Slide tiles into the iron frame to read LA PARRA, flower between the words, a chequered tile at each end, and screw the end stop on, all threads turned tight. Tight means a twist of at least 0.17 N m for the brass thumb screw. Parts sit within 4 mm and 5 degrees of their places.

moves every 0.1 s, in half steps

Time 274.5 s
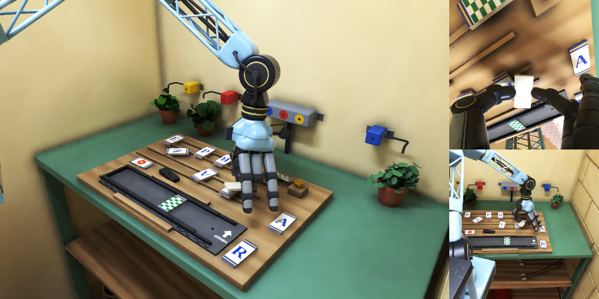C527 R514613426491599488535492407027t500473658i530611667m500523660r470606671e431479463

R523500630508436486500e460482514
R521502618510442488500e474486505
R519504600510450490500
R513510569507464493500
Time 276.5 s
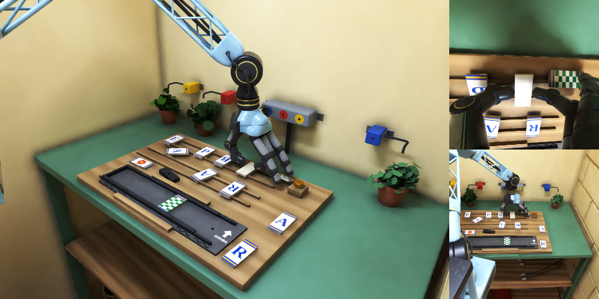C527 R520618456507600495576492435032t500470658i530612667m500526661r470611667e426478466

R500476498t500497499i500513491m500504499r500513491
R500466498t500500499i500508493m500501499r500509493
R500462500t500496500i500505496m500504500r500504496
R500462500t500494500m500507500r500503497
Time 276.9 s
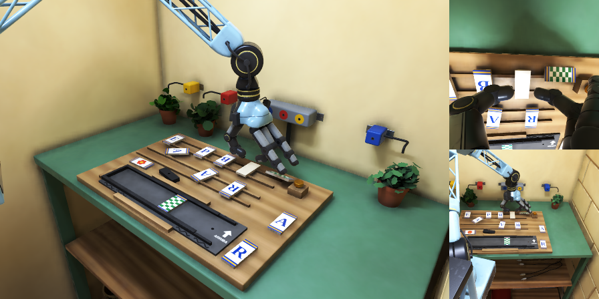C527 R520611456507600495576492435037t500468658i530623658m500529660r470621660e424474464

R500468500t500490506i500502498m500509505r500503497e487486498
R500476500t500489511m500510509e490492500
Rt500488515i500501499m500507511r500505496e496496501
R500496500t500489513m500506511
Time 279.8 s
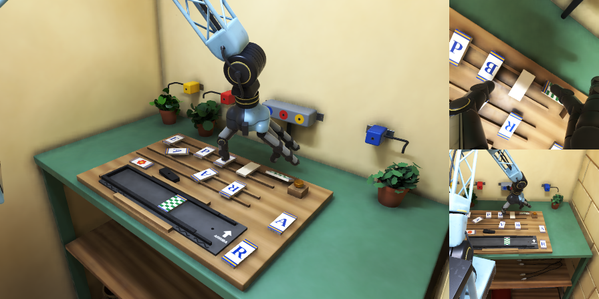C527 R520609456509596525599495485111t500429676i530625657m500563678r470624657e437456438

R503506495525456501500t500508499m500489500
R503508495525452503500t500508499m500495500e566512430
R503510495530444506500t500508500m500495500e575530435
R505514493532438510500t500508500
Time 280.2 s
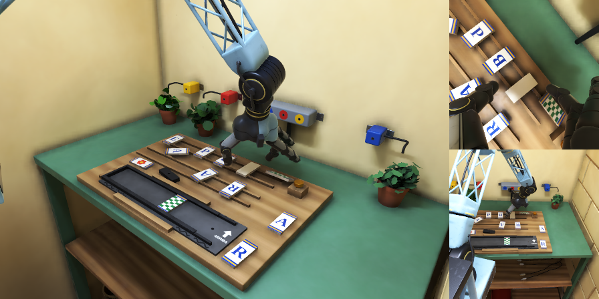C527 R520611455494590542598497521094t500437676i530625657m500555678r470624657e450458423

R507514495534432516500t500502500m500498500
R505514495532428520500t500505500i500497503m500488499r500497502
R506512497529432523500t500499500i500500501m500499500r500500499
R506510497525440524500t500503500r500501499
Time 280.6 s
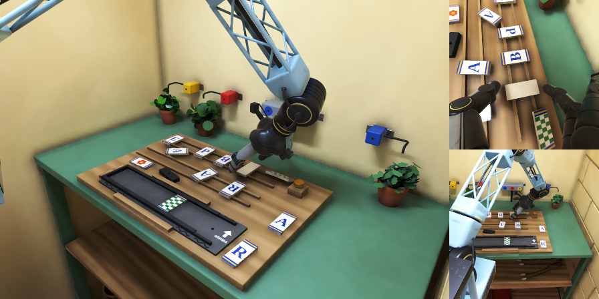C527 R520613455461578549577499563086t500440676i530624657m500549678r470623658e467473413

R504506497518456519500t500504500
R502506498511472514500e533560500
R500502500505486507500
hold
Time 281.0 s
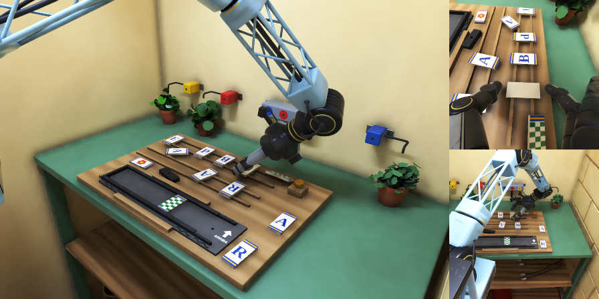C527 R521614455447571545565500576085t500444676i530624658m500552678r470624657e475486412

Ri500501499
R500500500500500502500
hold
hold
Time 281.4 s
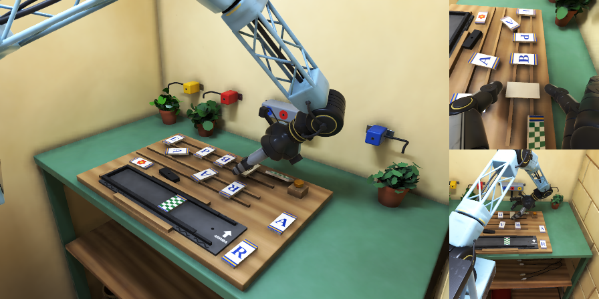C527 R521614455446571545564500576085t500444676i530623658m500552678r470624657e475486412

R500508498
R500516498
R500522500
R500520500t500502500m500499500
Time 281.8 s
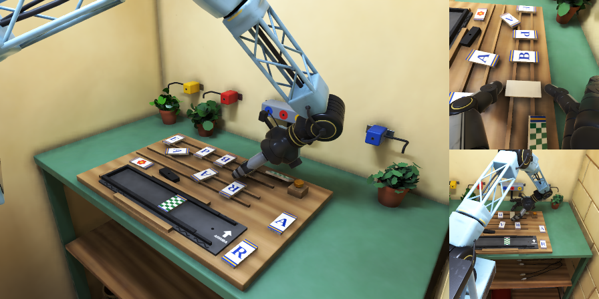C527 R521617455446571545564500577085t500444676i530623658m500552678r470624657e476488412

R500514500i500501499m500497500
R500508500t500505500i500499501m500492500r500495504
R500504500t500501500i500502498m500499500r500501500
Rt500502500m500502500
Rt500503500m500497500
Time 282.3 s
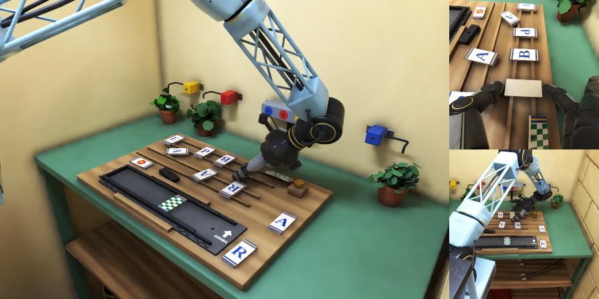C527 R521618454446571545564501576079t500446676i530623659m500549678r470625657e477490412

R500504500500500498500t500505500m500495500
hold
Rt500505500m500495500
Rt500505500m500495500
Rt500505500
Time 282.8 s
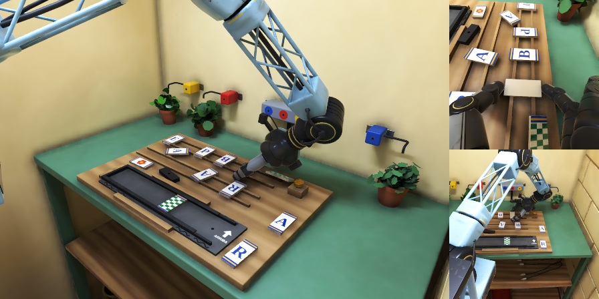C527 R521618454446571545564501576074t500448676i530623659m500545678r470625656e477489412

Rt500505500m500495500
Rt500501500i500502498m500499500
Rt500504500i500501499m500495500r500497502
Rt500507500i500497503m500490499r500493506
Ri500493506r500493506
Ri500491507r500492506
Rt500508500i500491507r500492506
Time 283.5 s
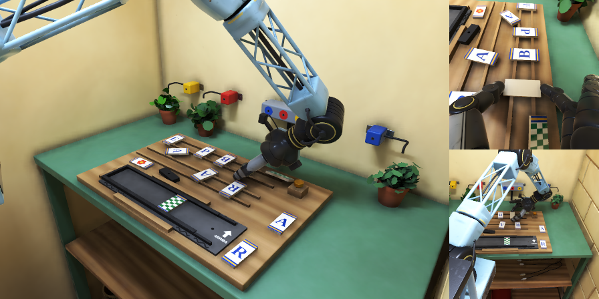C527 R521618454446571545564501576071t500448676i530616665m500543678r470617663e477489412

Rr500492506
Ri500496503r500492505
R500502500t500507499i500497502r500492505
R498498500r500492505
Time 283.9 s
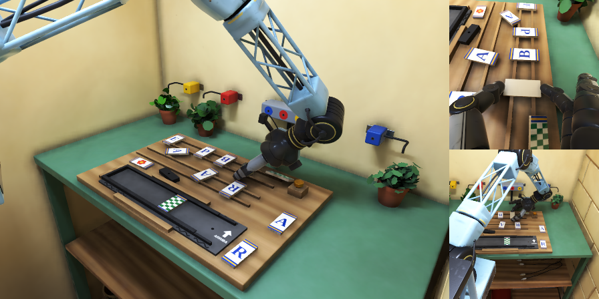C527 R521618454446571545564501577071t500449676i530609670m500543678r470607670e477489412

R498494500500500498500r500492505
R498492502497500494500i500499500m500491499r500492504
R498492502492500489500
R496492503486500482500i500497502
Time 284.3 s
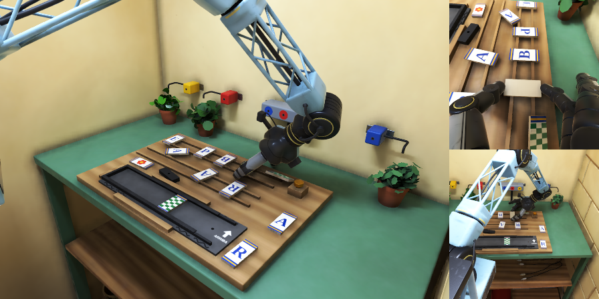C527 R521617454449574543565500576070t500450676i530607671m500543678r470597675e475486414

R494490503479500474500i500494503r500497501
R494488503471500465500
R493486507466500460500
R491486508463498458500i500496502
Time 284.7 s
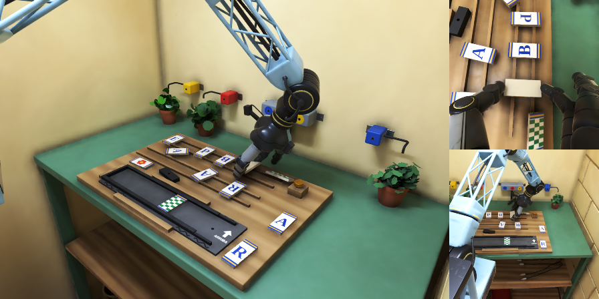C527 R520616455466590529565500576070t500450676i530601674m500543678r470595676e462473423

R491488506463498458500
R493490505465500458500i500496502e411452566
R493492505466500460500e419460554
R493494505466500460500e423470554
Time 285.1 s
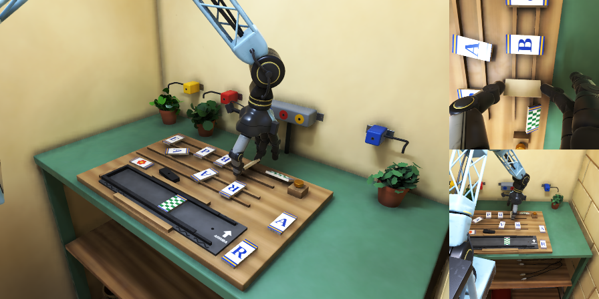C527 R519614455493600506565500576070t500450676i530597676m500543678r470595676e446463436

R493496505466500462500e423484564
R493498507468498461500i500498500e419498577
R495498505468498463500e415512586
R493500505470500463500e412526590
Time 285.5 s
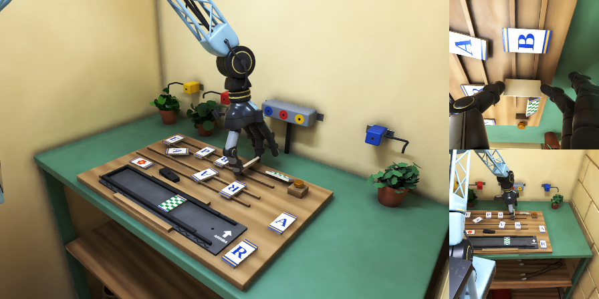C527 R519614456518597485565500576070t500450676i530595676m500543678r470595676e431461449

R493502505471500465500e409540597
R493504505471500465500e404554602
R495504505471500467500e402568603
R497504505474500470500e413570586
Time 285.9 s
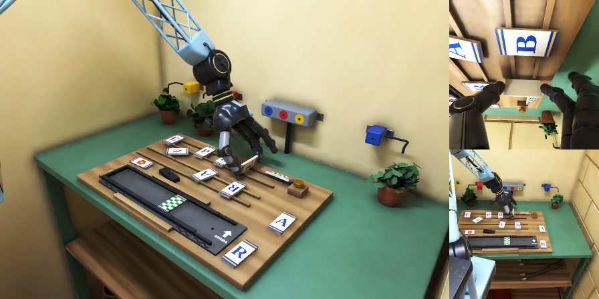C527 R518614456539586468565499576070t500450676i530595676m500543678r470595676e414470467

hold
hold
R502498498497498496500
hold
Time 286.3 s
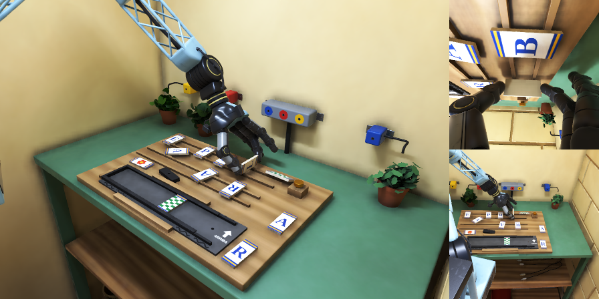C527 R518614456545581462565500576070t500450676i530595676m500543678r470595676e407476474

hold
hold
Re516490489
Re528480478
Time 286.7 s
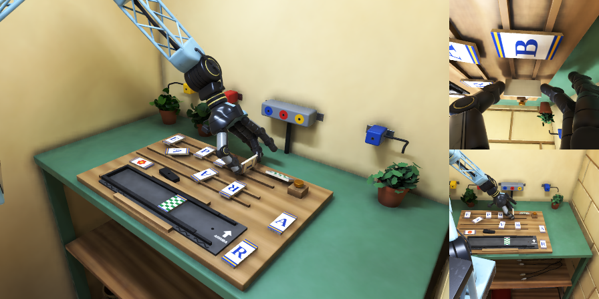C527 R518614457546580462564500577070t500450676i530595676m500543678r470595676e407475473

R502500498e532476474
Re531480472
R498500500500502502500e531480472
Re531478470
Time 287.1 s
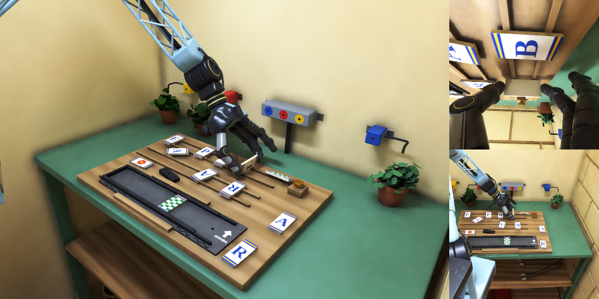C527 R518614457545580462564500576070t500450676i530595676m500543678r470595676e413471468

Re533480469
Re535482469
R502500498e534482467
Re536482466
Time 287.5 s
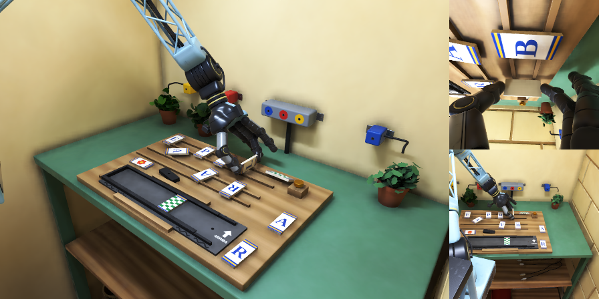C527 R518614457545581462565500576070t500450676i530595676m500543678r470595676e420467462

Re538484464
Re537484462
Re539486460
R500500498e541488459
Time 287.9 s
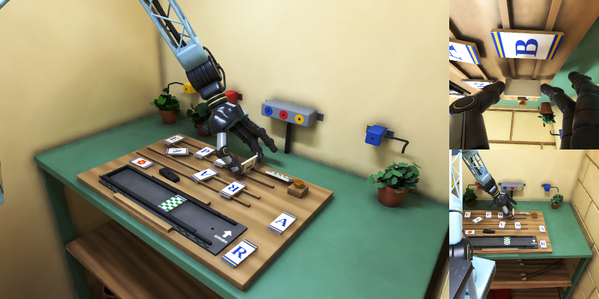C527 R518614457545581462565500576070t500450676i530595676m500543678r470595676e427464454

Re541488459
Re543490457
Re536494463
hold
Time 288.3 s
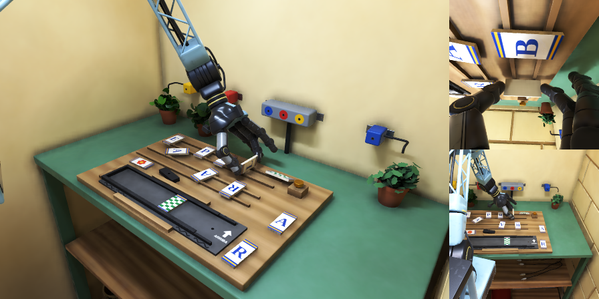C527 R518614456545581462565500576070t500450676i530595676m500543678r470595676e435462446

hold
hold
hold
R498502502492500491500
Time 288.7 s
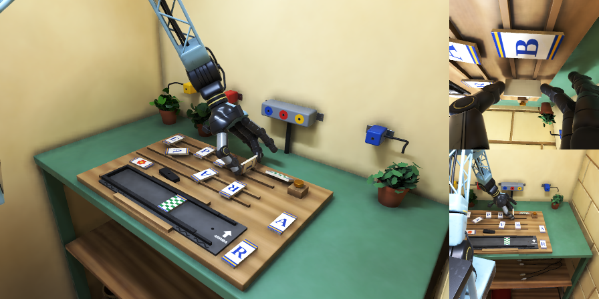C527 R518614457545581462565500576070t500450676i530595676m500543678r470595676e436462445

R497504505486498482500
R496504509484498481500
R499500504489500486500
R500500500495500493500
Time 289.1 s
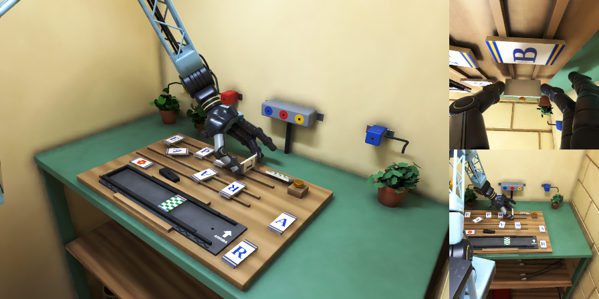C527 R518614457553572456564500577070t500450676i530595676m500543678r470595676e430467455

R500500498
hold
hold
R500502500
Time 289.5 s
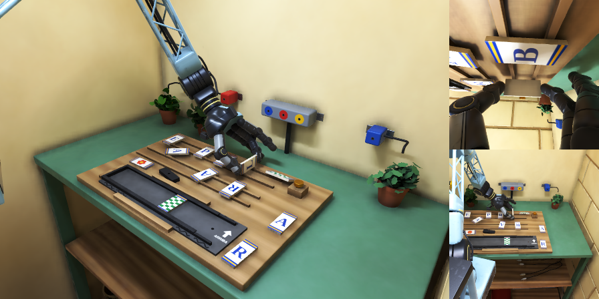C527 R518614457554571455564500577070t500450676i530595676m500543678r470595676e429468456

R500504500
R500504500e506502499
R500504500e506502499
Re504502499
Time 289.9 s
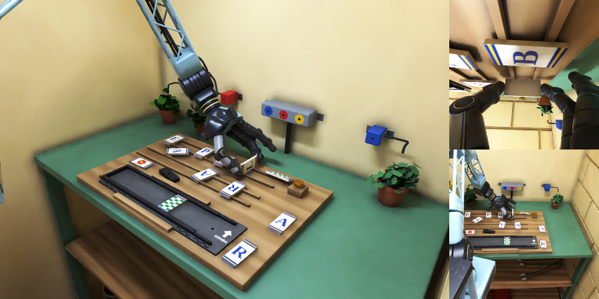C527 R518615457554571455564500577070t500450676i530595676m500543678r470595676e430468456

Rt500505500m500492499
Rt500502500m500497500
Rt500499500m500501500
hold
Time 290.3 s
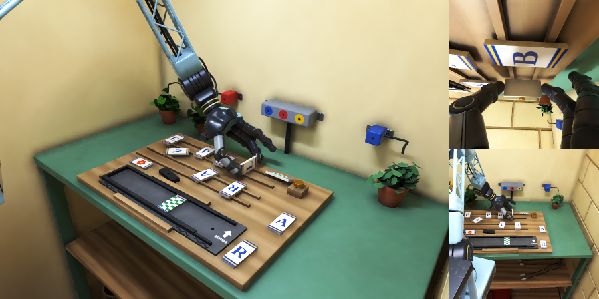C527 R518615457554571455564500577073t500449676i530595676m500545678r470595676e430468456

Rt500499500m500501500
Rt500499500
Rt500497500i500502499m500503500r500502499
Rt500493500i500511495m500509500r500511494
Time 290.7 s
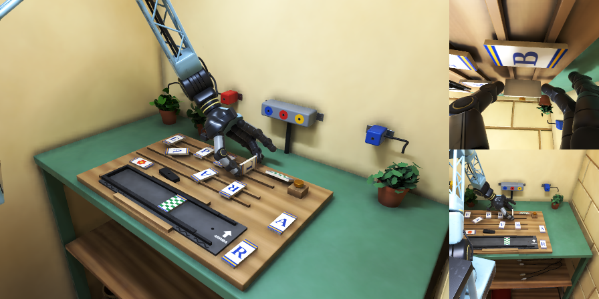C527 R518615457554571455564500577077t500447676i530596675m500547678r470596676e430468456

Rt500484500i500530481m500509500r500530481
R500500498t500490500
R503498495503500504500t500498500
R505496495505500507500t500506500
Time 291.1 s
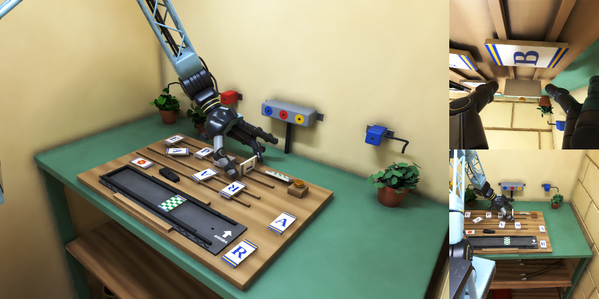C527 R518615457553572456564500577094t500437676i530624658m500554678r470624658e431468455

R505496493513500516500t500501500i500501499m500495500r500501499
R503498493519500523500t500507500i500495505m500486499r500497502
R505496493524500530500t500503500i500501500m500502500r500500499e547460418
R505496495529500535500t500503500m500506500e552462409
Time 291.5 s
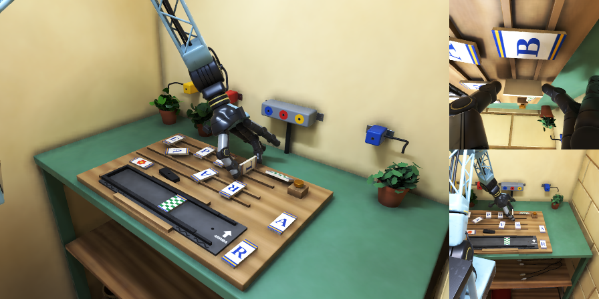C527 R518615456540585466564500577084t500442676i530624658m500550678r470623658e437462444

R505496495532500537500r500503498e557470403
R507496495532500537500e560478401
R507498495532500537500e564490398
R507498497532500537500e566500398
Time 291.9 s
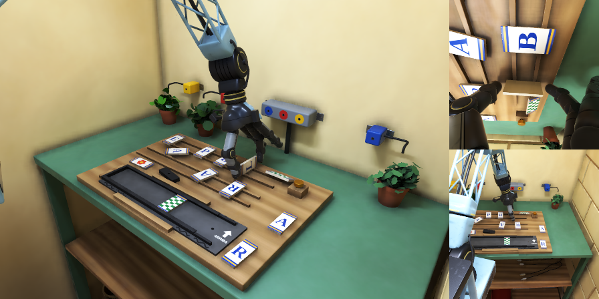C527 R519615456519597485564500577089t500442676i530624657m500554678r470625656e448457425

R507498495530500537500e566510398
R507498495530502537500e566518402
R507500495534502540500e568528401
R507502495537500544500e573542402
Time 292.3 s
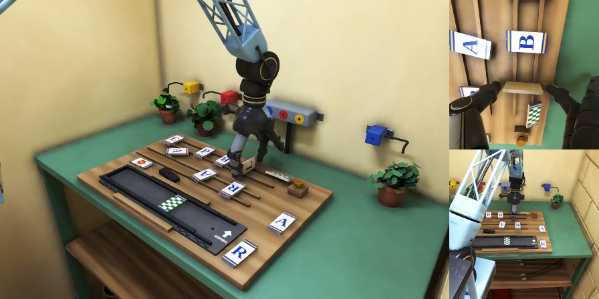C527 R519615455493600505564500577089t500442676i530624657m500554678r470625657e460460407

R509504494542500549500e574560410
R509504494545500552500e579578413
R509504496545502552500
R507506495542502549500
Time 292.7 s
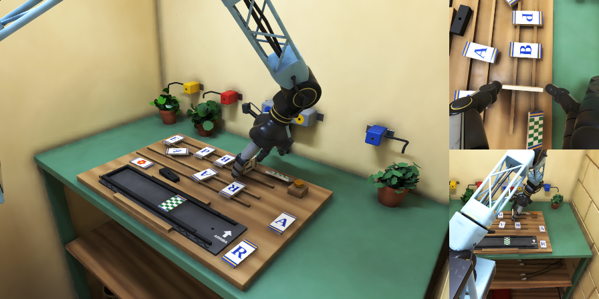C527 R520615455461587532564500577089t500442676i530624657m500554678r470625657e474474390

R507506495537502544500
R504506497532500537500
R502504498524500528500
R500502498516502519500
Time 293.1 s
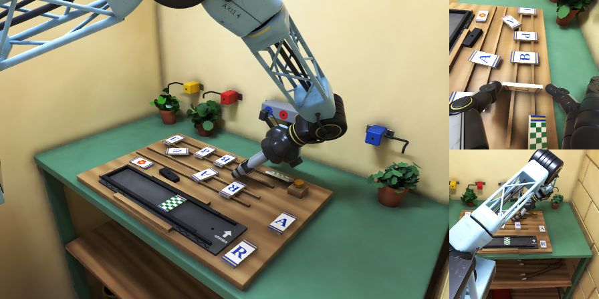C527 R521616454444569546564500577089t500442676i530624657m500554678r470625657e485491378

R500500498511502512500
hold
hold
R500500500
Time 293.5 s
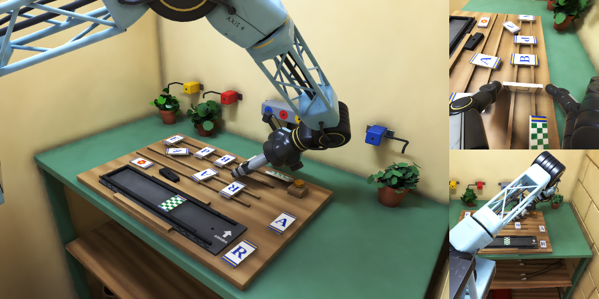C527 R521616454442565549564500577089t500442676i530624657m500554678r470625657e486495375

hold
Rt500503500m500498500
R500500498500506500500t500501500m500497500
R500498498500508500500t500505500i500497502m500492500r500497503
Rt500502500i500500499m500498500r500499500
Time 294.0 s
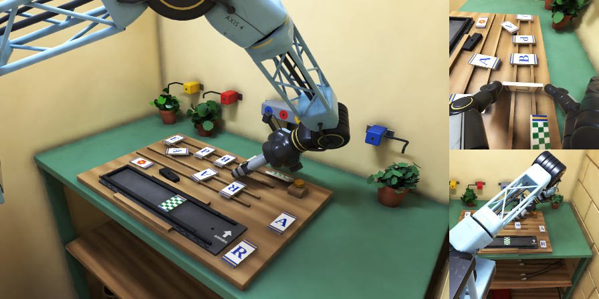C527 R521616454443565551567500575084t500444676i530623659m500551678r470624657e486495374

Rt500504500m500497500r500500499
Rt500504500m500495500r500502498
Rt500504500
Rt500505500m500495500
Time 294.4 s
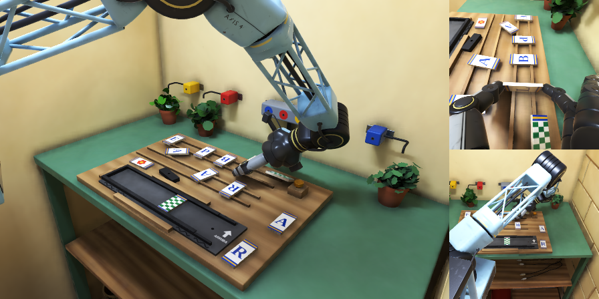C527 R521615454444565551567500574074t500448676i530619662m500546678r470625657e486494374

Rt500505500m500495500
Rt500501500m500498500
Rt500503499i500504497m500493499r500497503
Rt500505499i500499501m500490498r500493506
Ri500494504r500493506
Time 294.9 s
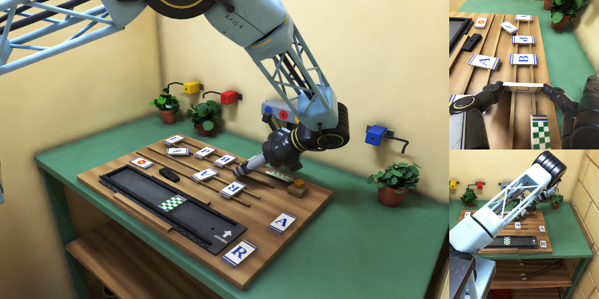C527 R521615454444565551567500574071t500449676i530621661m500544678r470622659e486494374

Rt500507500i500491507m500490499r500492506
Ri500492506m500491499r500492506
Ri500492505r500492506
Ri500493504r500492505
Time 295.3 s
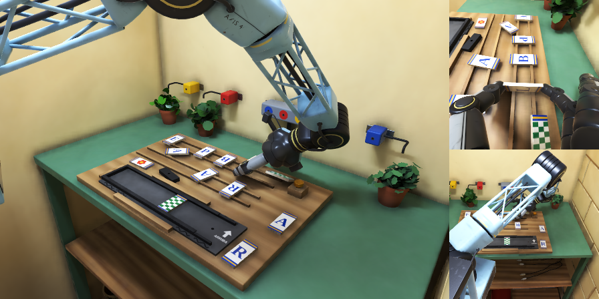C527 R521616454444565551567500574070t500450676i530610669m500544678r470612667e486494374

Ri500494503r500492505
R500498500500498500500i500493504r500492505
R498496502500496498500i500493504r500492505
R498496502497496496500i500493503
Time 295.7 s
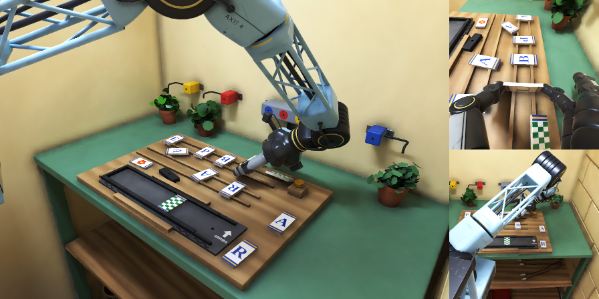C527 R521615454443565550566499575070t500450676i530601674m500544678r470602673e486494374

R498496502492496489500
R498494500484498483500i500497501r500499500
R495494505479500476500
R495494505473500466500i500498501r500499500
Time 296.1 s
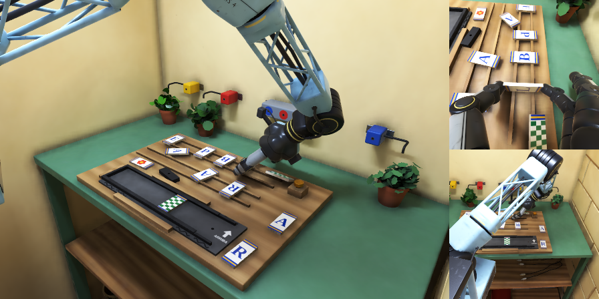C527 R520615454450575543565500576070t500450676i530596675m500544678r470599675e482486379

R493494505466500460500r500497501
R493492505460500453500
R491494506458500451500r500497501e421408589
R491498506458498449500e425424584
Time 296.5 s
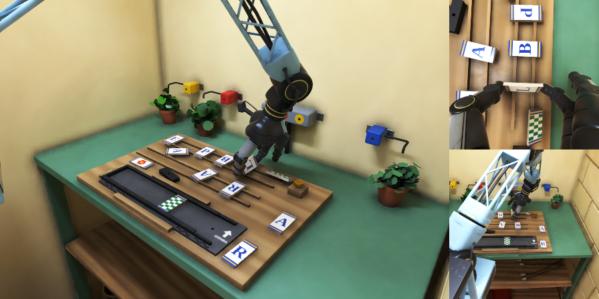C527 R520614455476595522565499576070t500450676i530595676m500544678r470596676e469467395

R493500505460498451500e429442585
R493500507465498456500e434458588
R493502507468500461500e437472594
R493506505468500463500e437482598
